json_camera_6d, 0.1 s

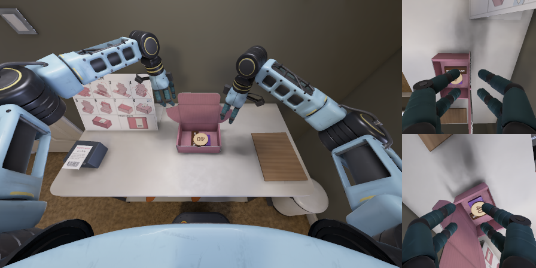R 118 -80 556, -10 54 84, -47 71 -52, 41, tips 18 -29 131, 19 28 130, -19 28 131, -19 -28 131. L -140 -149 587, 14 55 82, 1 -83 56, 28, tips 18 22 131, 19 -22 132, -19 -22 131, -19 22 131. Base. Head 0 55. Camera 635, 0 -57 -82
{"right": {"position": [0.118, -0.080, 0.556], "rotation": [0.876, 0.447, -0.182, -0.471, 0.714, -0.517], "gripper": 0.041, "thumb": [0.018, -0.029, 0.131], "index": [0.019, 0.028, 0.130], "middle": [-0.019, 0.028, 0.131], "ring": [-0.019, -0.028, 0.131]}, "left": {"position": [-0.140, -0.149, 0.587], "rotation": [-0.990, 0.071, 0.122, 0.009, -0.830, 0.557], "gripper": 0.028, "thumb": [0.018, 0.022, 0.131], "index": [0.019, -0.022, 0.132], "middle": [-0.019, -0.022, 0.131], "ring": [-0.019, 0.022, 0.131]}, "base": [0.000, 0.000, 0.000], "head": [0.000, 0.962]}

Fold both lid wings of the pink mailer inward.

{"right": {"position": [0.126, -0.114, 0.567], "rotation": [0.967, 0.254, -0.028, -0.226, 0.801, -0.554], "gripper": 0.029, "thumb": [0.018, -0.023, 0.130], "index": [0.019, 0.022, 0.130], "middle": [-0.019, 0.022, 0.130], "ring": [-0.019, -0.022, 0.130]}, "left": {"position": [-0.140, -0.149, 0.587], "rotation": [-0.990, 0.071, 0.122, 0.009, -0.830, 0.558], "gripper": 0.027, "thumb": [0.018, 0.022, 0.131], "index": [0.019, -0.022, 0.132], "middle": [-0.019, -0.022, 0.132], "ring": [-0.019, 0.022, 0.131]}, "base": [0.000, 0.000, 0.000], "head": [-0.003, 0.961]}
